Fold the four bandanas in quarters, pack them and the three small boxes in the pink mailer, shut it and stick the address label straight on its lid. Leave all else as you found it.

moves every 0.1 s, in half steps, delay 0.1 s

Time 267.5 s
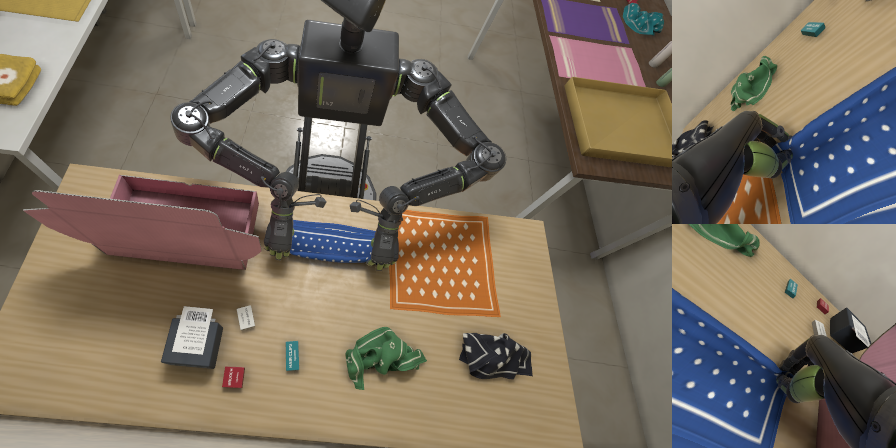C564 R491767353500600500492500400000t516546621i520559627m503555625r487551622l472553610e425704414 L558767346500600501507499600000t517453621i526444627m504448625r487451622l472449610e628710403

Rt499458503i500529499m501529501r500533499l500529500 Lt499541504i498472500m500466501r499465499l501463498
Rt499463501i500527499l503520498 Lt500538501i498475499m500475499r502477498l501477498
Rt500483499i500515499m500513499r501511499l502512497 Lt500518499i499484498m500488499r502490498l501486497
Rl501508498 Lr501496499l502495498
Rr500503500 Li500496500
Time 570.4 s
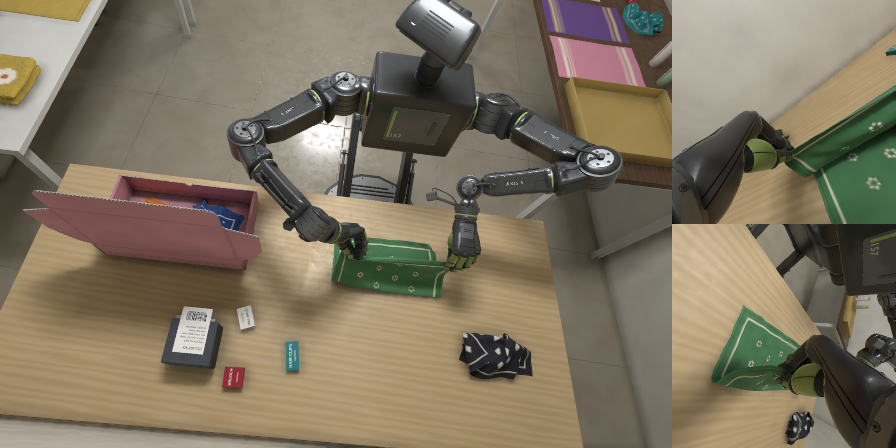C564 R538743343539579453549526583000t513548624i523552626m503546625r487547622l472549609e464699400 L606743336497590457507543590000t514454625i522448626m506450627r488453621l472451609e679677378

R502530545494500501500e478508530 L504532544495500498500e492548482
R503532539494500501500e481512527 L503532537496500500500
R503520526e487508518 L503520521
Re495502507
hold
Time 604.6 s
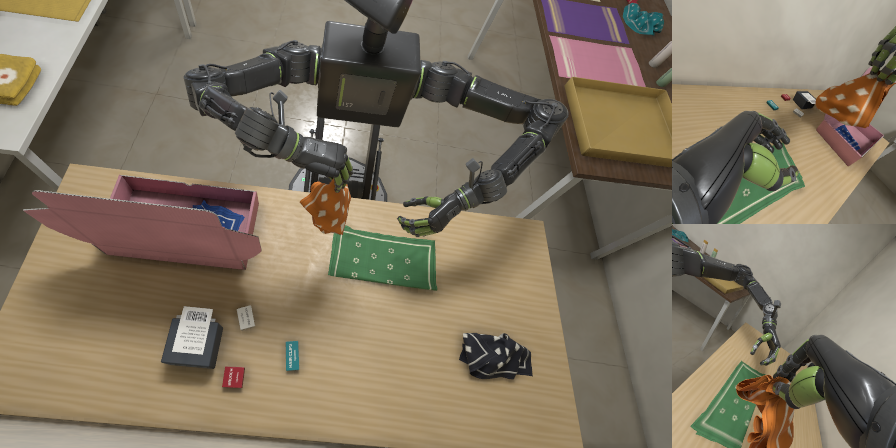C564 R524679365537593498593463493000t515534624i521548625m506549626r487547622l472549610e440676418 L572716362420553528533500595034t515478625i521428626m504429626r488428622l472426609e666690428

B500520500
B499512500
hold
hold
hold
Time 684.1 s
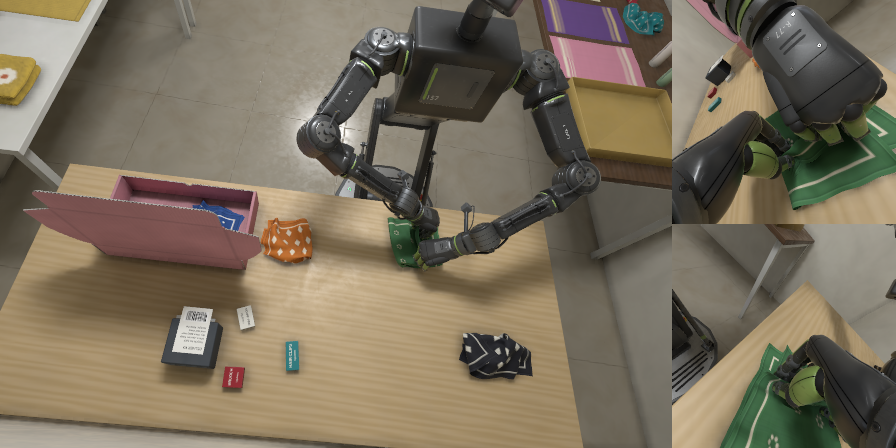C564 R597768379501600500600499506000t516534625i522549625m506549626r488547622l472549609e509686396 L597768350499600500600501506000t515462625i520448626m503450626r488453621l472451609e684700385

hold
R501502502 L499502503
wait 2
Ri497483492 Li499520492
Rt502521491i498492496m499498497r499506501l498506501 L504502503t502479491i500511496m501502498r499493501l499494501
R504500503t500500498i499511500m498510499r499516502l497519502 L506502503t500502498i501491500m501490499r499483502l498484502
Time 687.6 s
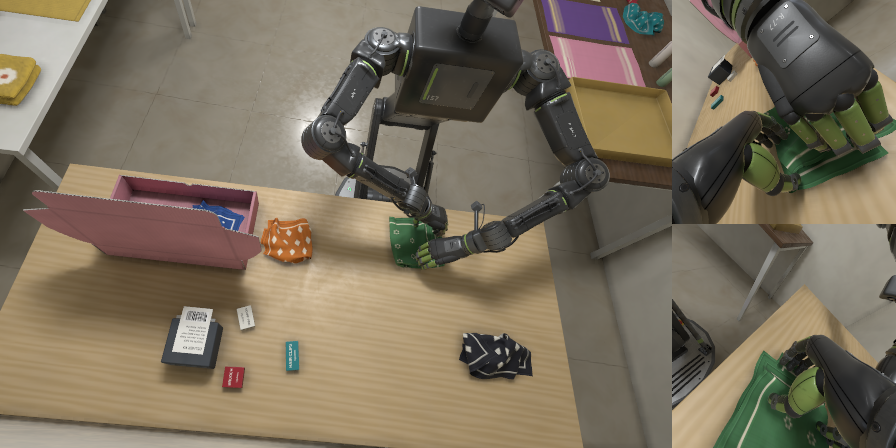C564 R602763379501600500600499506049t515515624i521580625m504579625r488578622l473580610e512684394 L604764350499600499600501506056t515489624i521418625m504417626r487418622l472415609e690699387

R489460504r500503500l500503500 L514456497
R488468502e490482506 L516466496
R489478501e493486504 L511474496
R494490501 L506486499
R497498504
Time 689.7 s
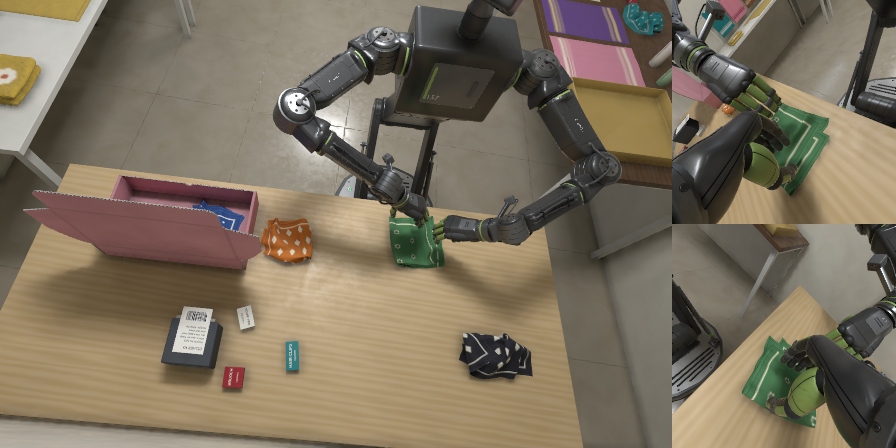C564 R580752380500600500600500503055t515511624i521582625m504582625r488583622l473585610e492677409 L613752364500600500587500452028t515475625i521432625m504431626r487431622l472429609e694694388

R474492503 L502506536501530502500
R477492504 L501510538501530502500
R477492504 L500512537500528500500
R479494503 L499516535500528500500
R480494504 L498518533500530500500
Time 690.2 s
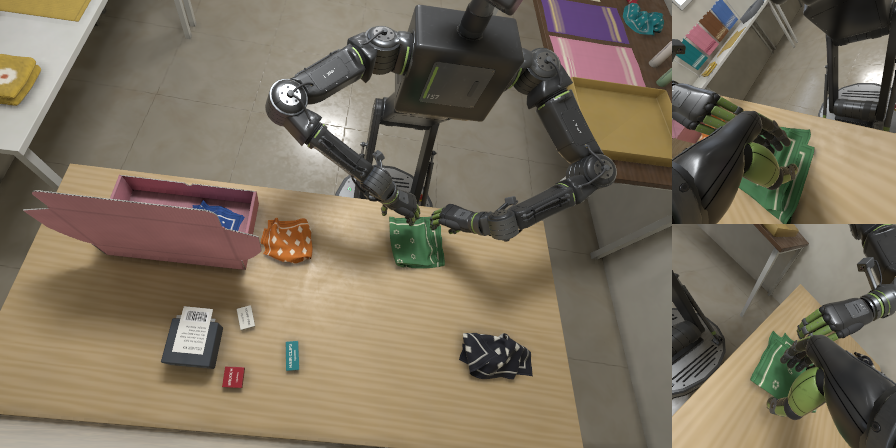C564 R573750381500600500600500503055t515511624i521582625m504582625r488583622l473585610e487677414 L613755373500600501571500429028t515475625i521432625m504432626r487431622l472429609e691696388

R482496505 L499518530502530499500
R486496503 L498522526503528501500
R488496502 L498530522501522502500e480512493
R489498501 L496538518500514500500
R492498502e501498502 L497536511500510500500
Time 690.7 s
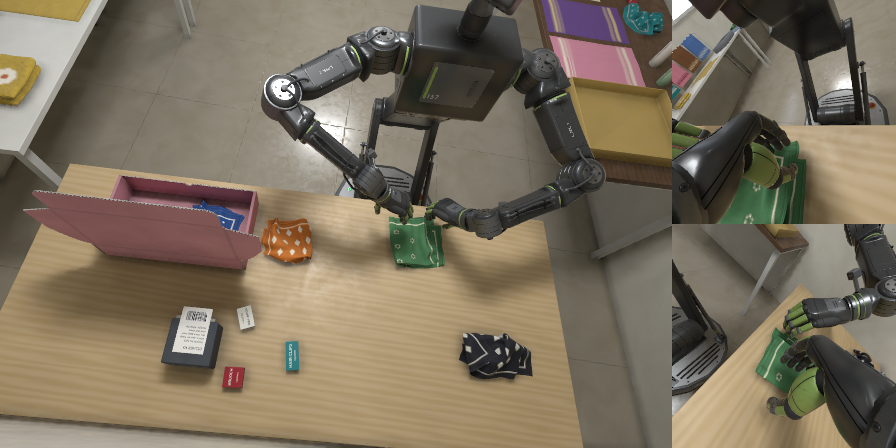C564 R568749381500600500600500503055t515511624i521582625m504582625r488583622l473585610e485677417 L612763380500600502551501414028t515475625i521432625m504432626r487431622l472429609e686700386

L498528508
R499498503 L500516504
hold
R501498502 L501500502
hold
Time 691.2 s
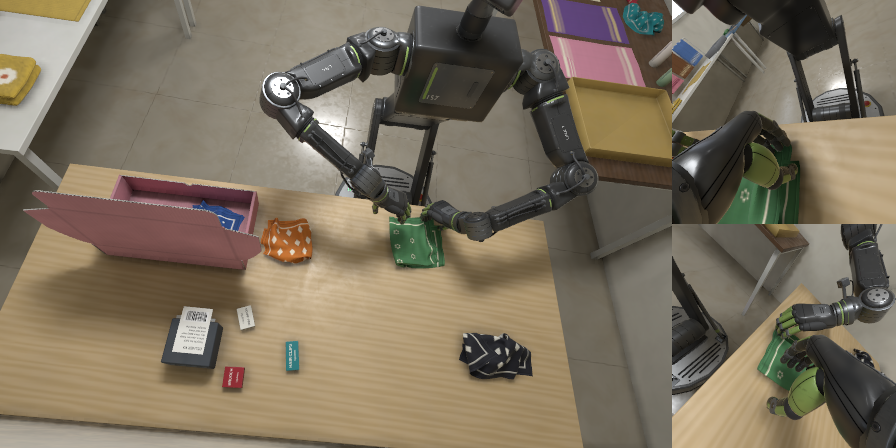C564 R567749381500600500600500503055t515511624i521582625m504582625r488583622l473585610e484677418 L611768382500600502549502413028t515475625i521432625m504432626r487431622l472429609e685702387

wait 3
L501500502
L501504502
L501506502
L503506501
L503504501
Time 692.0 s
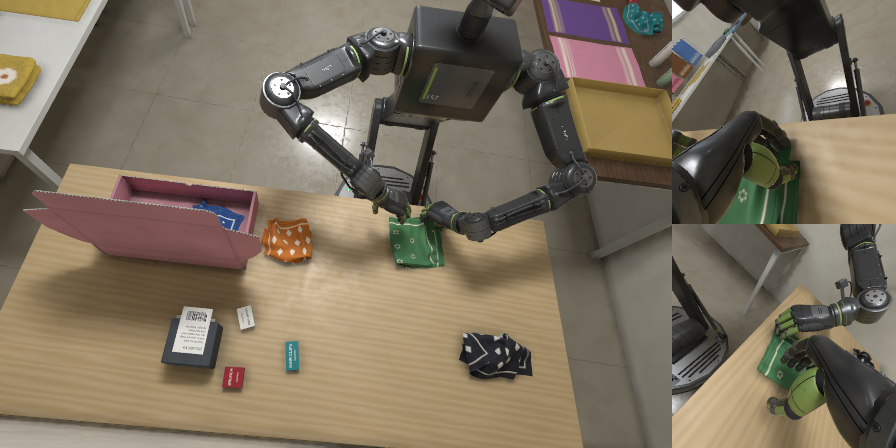C564 R567749381500600500600500503055t515511624i521582625m504582625r488583622l473585610e484677418 L611770381500600502549502413028t515475625i521432625m504432625r487431622l472429609e685703387

L501506502
hold
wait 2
L502504503t500494500i500505500m500505500r500506500l500505500
L501504506499502498500
L499504507i500506500m500505500r500506500l500505500
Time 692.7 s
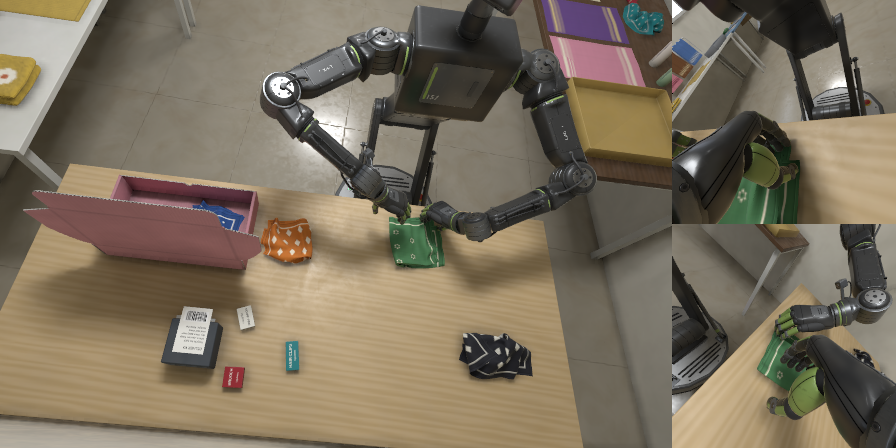C564 R567749381500600500600500503055t515511624i521582625m504582625r488583622l473585610e484677418 L611770381500600501548501413024t515473625i521434626m504434625r487434622l472432609e684703387

L499504510500500500500t500494500i500504500m500504500l500505500
L500504509t501490497i500505498m500502499r500505500l500507500
L500504509t502479493i499510496m500505498r500505500l500506500
L499504510t502477491i499512496m500506498r500505499l500505500
L498502508t501486495i500507498m500504500
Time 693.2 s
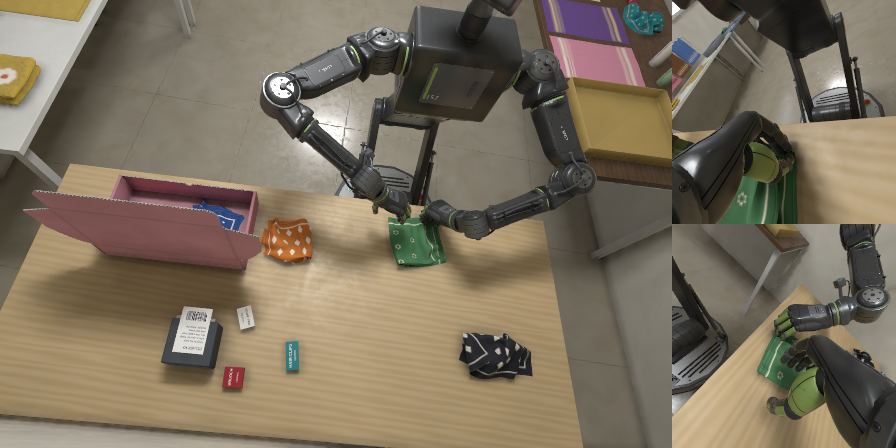C564 R567749381500600500600500503055t515511624i521582625m504582625r488583622l473585610e484677418 L610770383500600501548501412000t516455620i520445623m504443623r487443622l472441609e684704387

L499502507t501495498m500501500
L500504504t501498500i500503500m500499501r500502500l501501500
Lt500501501i500501500l501502500
Lt500503502i500500501m500498502
Lt500503502i500499501r500502500l500502500
Lt500504501i500498501
Lt500504501r500502500l500501500
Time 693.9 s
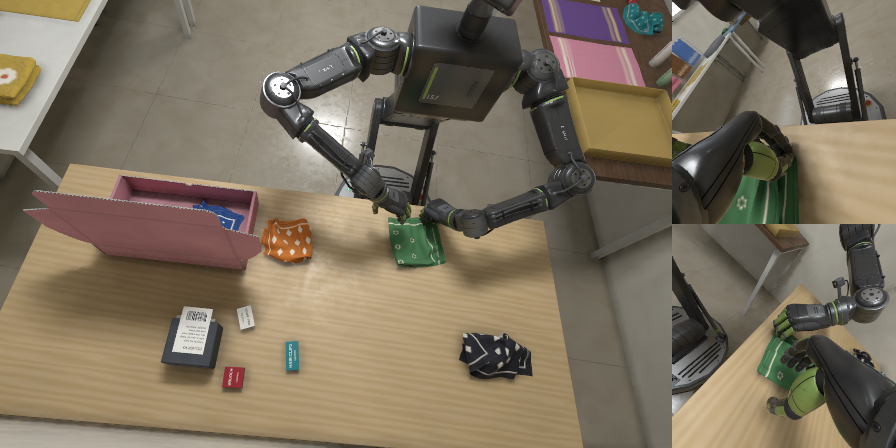C564 R567749381500600500600500503055t515511624i521582625m504582625r488583622l473585610e484677418 L610770384500600501548501412000t515458622i521446624m504445623r487447621l473445609e684704387

L504500503t500505501i500498501l500501500
L504488503t500504502
L503484501t500504501i500498501
L501488502t500502501m500499501
Lt500504501i500495501m500497501r500493500l500495500
Lr500492500l500492500
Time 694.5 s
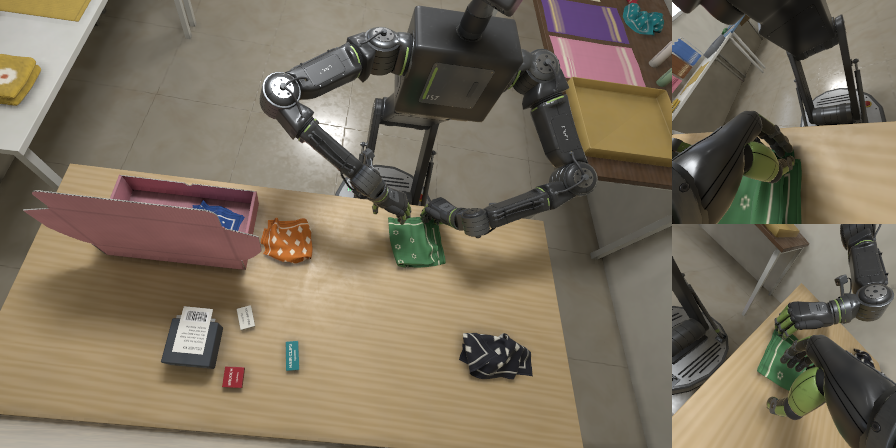C564 R567749381500600500600500503055t515511624i521582625m504582625r488583622l473585610e484677418 L610768384500600501548501412005t515463624i521444625m504442625r487448621l472446609e685703387

Li500497500r500493500
Ll500496500
Ll500498500
L501494502t500506500i500494500m500494500r500494500l500493500
L501480502t500518500i500482500m500484500r500484500l500486500
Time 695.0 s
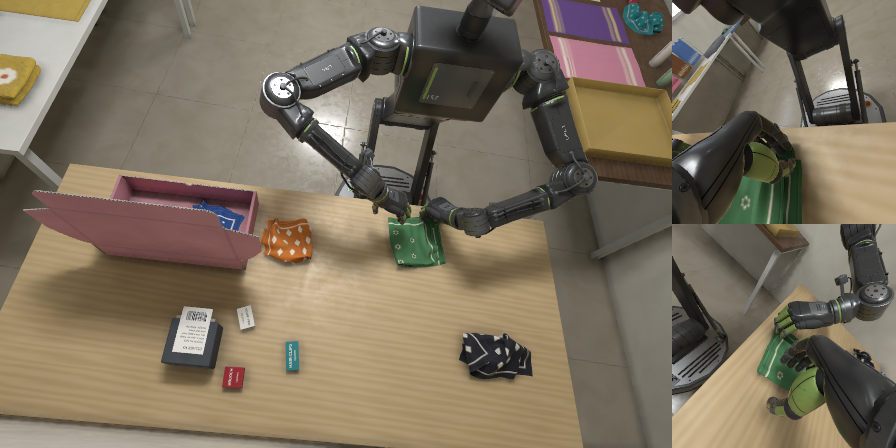C564 R567749381500600500600500503055t515511624i521582625m504582625r488583622l473585610e484677418 L610768384500600501548501412012t515466625i521440625m504440626r487439621l472437609e685703387

L501468502500498500500t500521500i500481501m500479500r500479500l500485500
L503464501500488500500i500484500r500484500l501487500
L502466499500480500500l501492500
L503468496500474500500l500494500
L502470492500472500500
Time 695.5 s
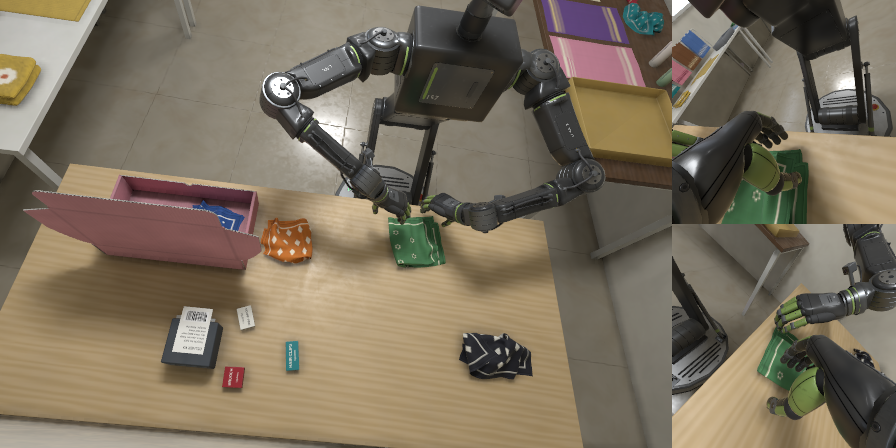C564 R567749381500600500600500503055t515511624i521582625m504582625r488583622l473585610e484677418 L610760384500600501557501418055t515488625i521418625m504418626r487418621l473418610e688700387

L504472486498470501500
L505476484500470500500
L504478482500472500500e519484505
L503480477498472501500e515480503
L503482473498470501500e517488506
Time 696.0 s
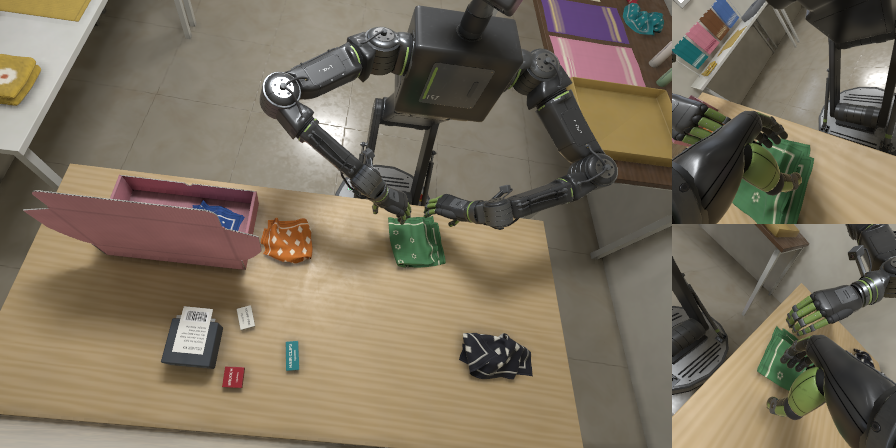C564 R567749381500600500600500503055t515511624i521582625m504582625r488583622l473585610e484677418 L611753378500600500579500439056t515488625i521417625m504418626r487418621l472415610e695695389

L506484469500470500500
L507486467500472500500
L506488462498470501500
L505490460498470501500
L505492460500472500500
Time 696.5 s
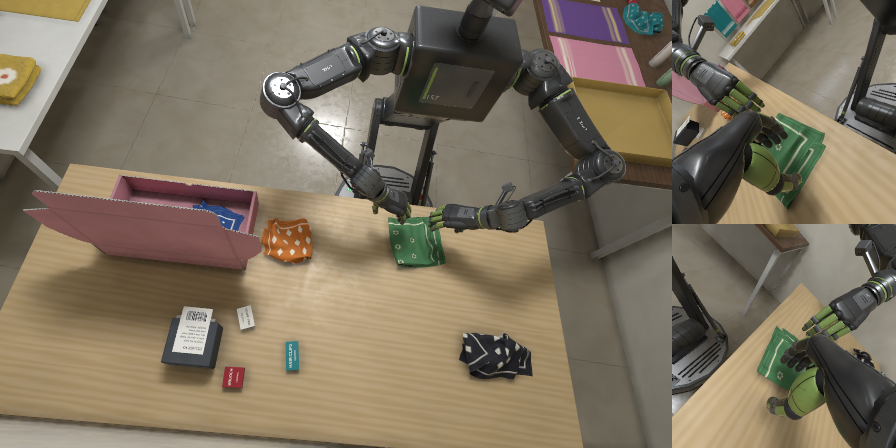C564 R567749381500600500600500503055t515511624i521582625m504582625r488583622l473585610e484677418 L612750369500600500592500462056t515488625i521417625m504418626r487418621l472415610e698694391

L505496468500480500500
L505498476499486498500
hold
L500498500498498501500
L499498503
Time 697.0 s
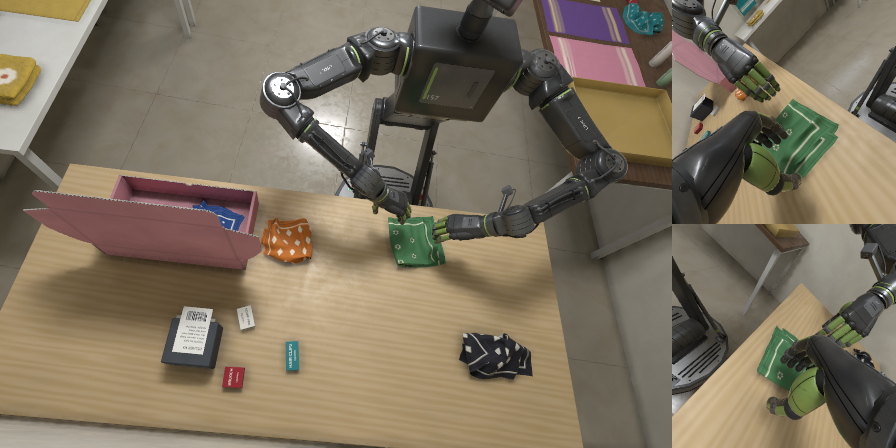C564 R567749381500600500600500503055t515511624i521582625m504582625r488583622l473585610e484677418 L613749362500600500597500475056t515488625i521417625m504418626r487418621l472415610e699693391

L501498502
R505498502 L500498500
R521498500 L494498494500496500500
R536500498 L489500488500492500500
R554502498 L484504479500486500500
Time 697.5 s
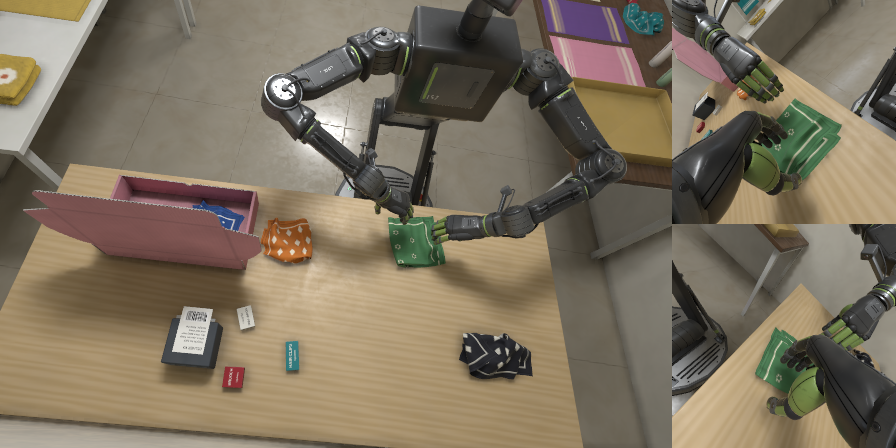C564 R571750381500600500600500503055t515511624i521582625m504582625r488583622l473585610e487677415 L611749361500600500598500478056t515488625i521417625m504418626r487418621l472415610e698693390

R564506496500498500500 L480510477500484500500e480500488
R563510497 L480514477500484500500e480498488
R558512497 L480514481500482500500
R555514499e545502461 L480516484498482501500
R550516500e542500465 L479522487498484501500
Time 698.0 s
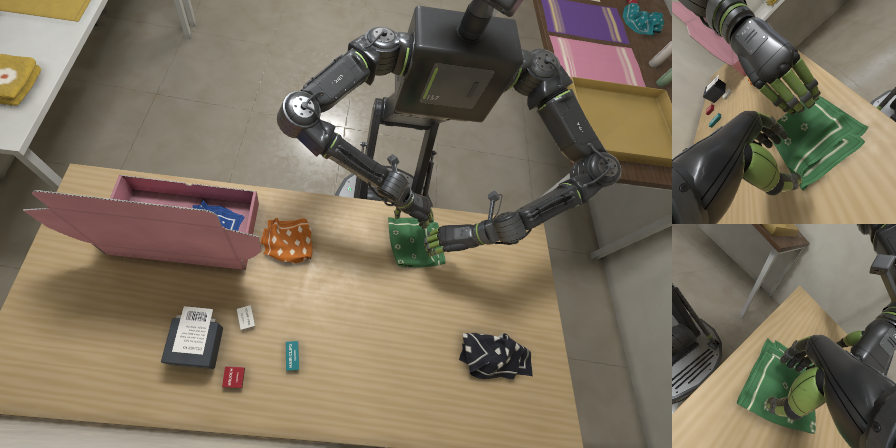C564 R587753380500600501600500504055t515511624i521582625m504582625r488583622l473585610e499677403 L606753354500600500600500494056t515488625i521417625m504418626r487418621l472415610e693694388

R543522499499498498500 L482526487498488501500
R538532499 L483530489498492501500
R536542498 L482538492500494500500
R530548500 L483542494500494500500
R521542500 L486538496498496501500
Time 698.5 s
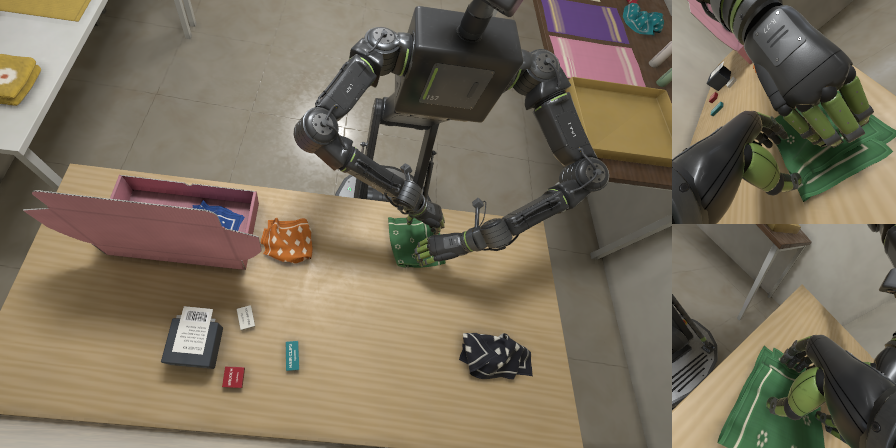C564 R598763379500600501600500505055t515511624i521582625m504582625r488583622l473585610e509683396 L601764351500600501600500503056t515488625i521417625m504418626r487418621l472415610e687699386

R513528502 L491524500498496501500
R506514503 L495510503
hold
L501498502
hold
L501500502
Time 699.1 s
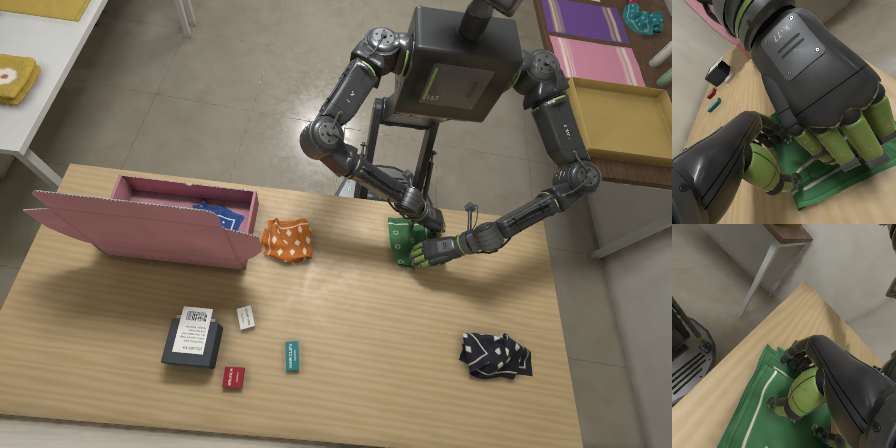C564 R600767379501600500600499505055t515511624i521582625m504582625r488583622l473585610e511686395 L599767351499600500600501505056t515488625i521417625m504418626r487418621l472415610e686701386

R499502503 L501502502
R499506503 L499504503
R501508502 L499506503
R501506502 L499508503
R499506503 L501508502
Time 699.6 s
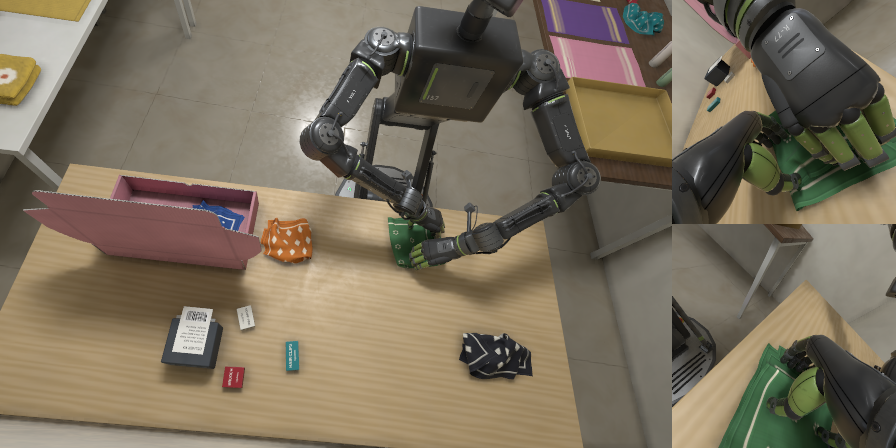C564 R600769379501600500600499505055t515511624i521582625m504582625r488583622l473585610e511687395 L599768350499600500600501505056t515488625i521417625m504418626r487418621l472415610e686702387

R499508503 L501506502
Rm500501500 L499506503m500499500
R498506501500500500500 L501508502
hold
L501506502
